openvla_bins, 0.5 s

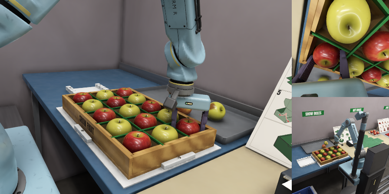R 81 73 597, -7 95 30, -99 -12 13, 64. Base. Camera 299, 8 -95 -30

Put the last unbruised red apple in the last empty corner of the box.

128 129 128 127 127 129 255 128 128 128
